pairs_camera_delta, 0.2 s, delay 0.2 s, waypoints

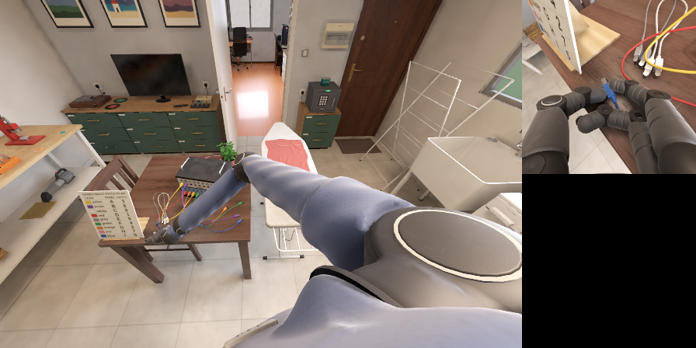R -590 346 1050, -65 21 73, 65 -35 68, 0, tips 0 -16 165, 15 9 173, -15 -25 119. Base. Camera 1736, 0 -72 -69

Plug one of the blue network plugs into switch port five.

position x=+13 y=-52 z=-29 rotation rx=-14.5 ry=-2.7 rz=+2.6 thumb thumb_x=+0 thumb_y=+23 thumb_z=-8 index index_x=+0 index_y=-9 index_z=-4 middle middle_x=+0 middle_y=+0 middle_z=+0 | base forward=+0 left=+0 turn_left=+0.0
